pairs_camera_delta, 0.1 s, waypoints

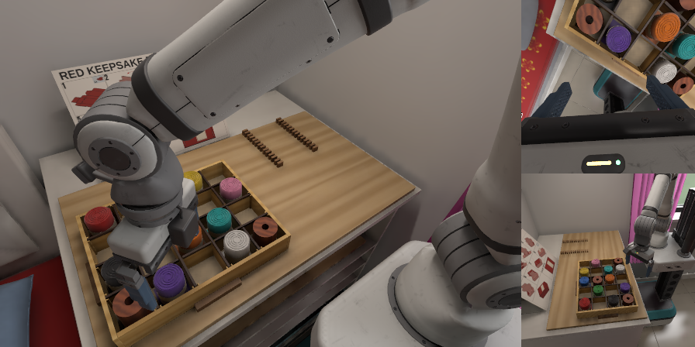R -127 125 411, -4 73 68, 30 -64 70, 110. Base. Camera 593, 5 -73 -68

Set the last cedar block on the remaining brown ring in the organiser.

done
